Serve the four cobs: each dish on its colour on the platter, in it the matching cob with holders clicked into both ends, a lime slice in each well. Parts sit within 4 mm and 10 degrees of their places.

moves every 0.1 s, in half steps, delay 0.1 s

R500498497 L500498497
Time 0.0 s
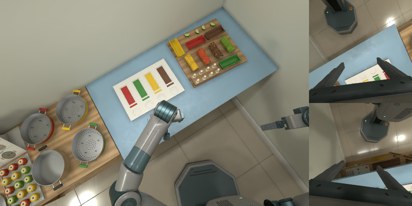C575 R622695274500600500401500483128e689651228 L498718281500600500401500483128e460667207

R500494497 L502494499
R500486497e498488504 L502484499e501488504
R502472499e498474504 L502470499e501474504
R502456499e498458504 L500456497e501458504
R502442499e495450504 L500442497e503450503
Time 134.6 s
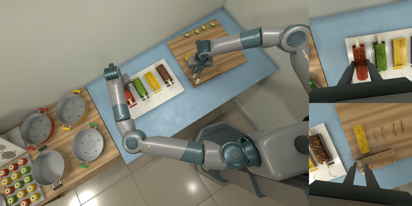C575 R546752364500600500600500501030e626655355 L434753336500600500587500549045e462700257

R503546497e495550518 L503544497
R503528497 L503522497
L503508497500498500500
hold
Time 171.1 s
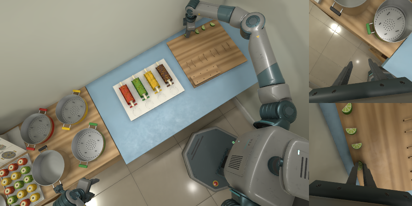C575 R539768448500600505506505400019e606683393 L402740199500600499525501597062e466695147

hold
R502482499
R500460497
R500424494500498500500
R498394489500494500500e496450493
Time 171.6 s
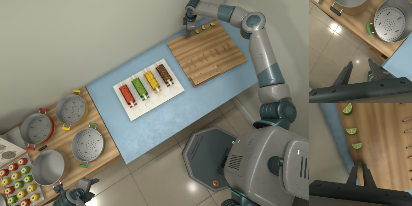C575 R539766448499600505506505400019e606682393 L402740199500600499525501597062e466695147

R485386471500480500500
R470396444500462497500
R449416412499440496500
R432432386499422496500
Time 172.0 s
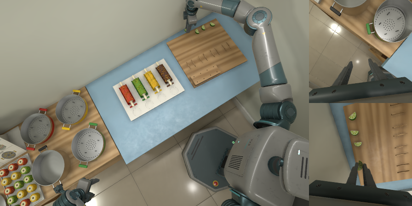C575 R536749444499600505516505401019e608673392 L402740199500600499525501597062e466694147

R422446372499410496500
R417458363499404496500
R416468358499404496500e445470479
R415476357498402494500
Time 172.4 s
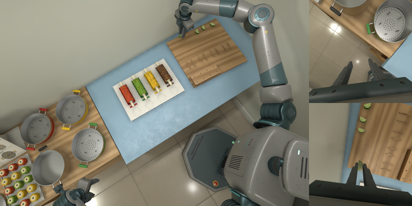C575 R524740424499600505560504420019e604667390 L402740199500600499525501597062e466694147

R416484356498404494500
R416490356497404497500
R415496357497404497500
R415498357497404497500
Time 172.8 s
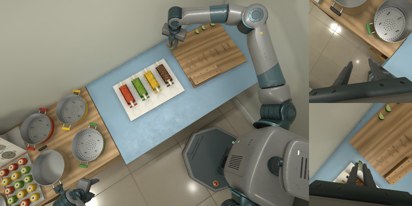C575 R509737401500600504593501464019e594663386 L402740199500600499525501597062e466695147

R415498357497404497500
R413498355497404497500e403498452
R415498357497406500500e401498448
R415498357497406500500
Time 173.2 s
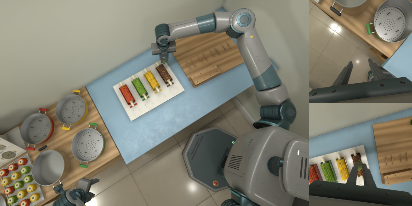C575 R495736377501600503598499519019e580663380 L402740199500600499525501597062e466694147

R415498357497406500500
R415498357499404498500
R415500357499404498500
R415500357497404500500
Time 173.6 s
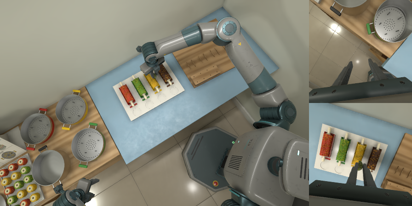C575 R480736353500600502574498568019e563663370 L402740199500600500525501597062e466694147

R415502357497404500500
R416508358497402500500
R421530364497398500500
R426554373497396500500e413550398
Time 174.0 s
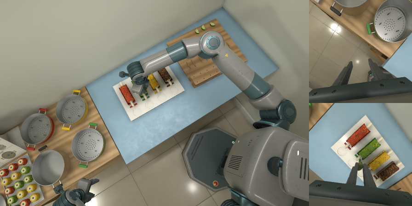C575 R465737330501600501526498596019e546666356 L402740199500600500525501597062e466694147

R438580395498400501500
R452592417498410501500
R470582447498432501500
R482562468498454501500
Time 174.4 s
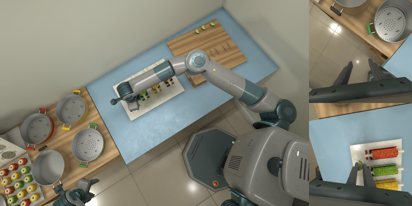C575 R453748311501600501470500595019e533675341 L402740199500600500525500597062e466694147

R492534485500474503500
hold
hold
hold
